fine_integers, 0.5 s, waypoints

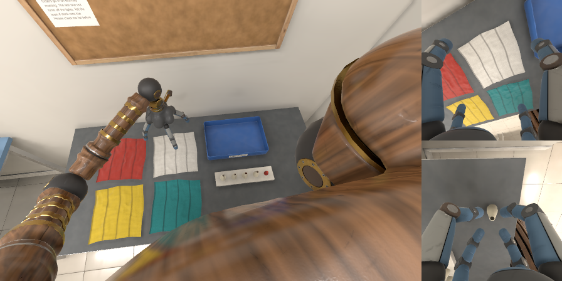R -68 -573 896, 0 1 -100, -39 92 0, 54, tips 0 -36 179, 36 0 179, 0 37 179, -37 0 179. L 586 -45 1066, 0 0 -100, 0 -100 0, 195, tips 0 110 179, 110 0 179, 0 -110 179, -110 0 179. Base. Head -28 64. Camera 87 -31 1860, 39 -20 -90, -46 -89 0
-6756,-57315,89552,-6303,30729,70,5372,0,-3647,17855,3641,-20,17875,17,3685,17886,-3686,-34,17908,58577,-4485,106648,-31394,5,40,19540,0,10974,17883,10977,-1,17882,0,-10981,17880,-10982,0,17879,0,0,0,-4804,11189

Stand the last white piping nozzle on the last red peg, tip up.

-6767,-57372,88484,-6303,30738,41,5392,0,-3608,17854,3580,-20,17877,17,3643,17884,-3642,-34,17907,58575,-4508,106650,-31400,14,30,19540,0,10974,17883,10977,-1,17882,0,-10981,17880,-10982,0,17879,0,0,0,-4804,11189
